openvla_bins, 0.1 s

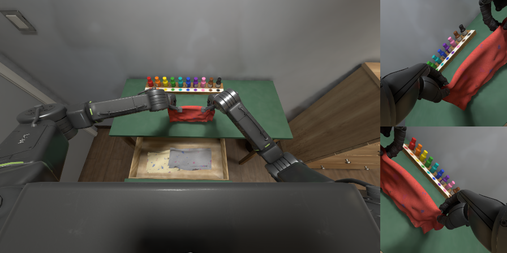R 102 -88 676, 0 47 88, -13 -88 46, 1, tips 13 34 103, 21 47 105, 6 47 105, -8 36 47, -18 35 43. L -87 -91 677, 0 46 89, -17 87 -46, 0, tips 13 -36 103, 19 -48 105, 5 -47 104, -8 -36 47, -18 -35 43. Base. Head 0 62. Camera 1492, 0 -47 -88

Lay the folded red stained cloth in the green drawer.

128 137 125 128 128 128 0 128 128 128 128 128 128 128 128 128 128 128 128 128 128 128 128 137 125 128 128 128 0 128 128 128 128 128 128 128 128 128 128 128 128 128 128 128 128 128 128 128 128
